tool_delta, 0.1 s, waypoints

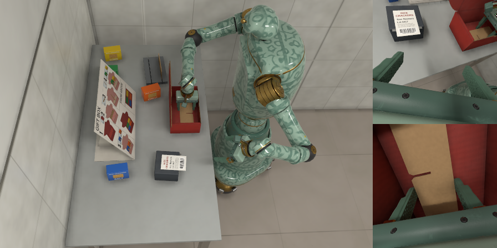R 80 1486 1118, 1 100 0, -100 1 -6, 69. L 233 1316 772, -68 65 35, 45 -1 89, 110. Base. Camera 2352, 5 83 56, 100 -5 0

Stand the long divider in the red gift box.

R500500487501499500493 L499500500501500501500
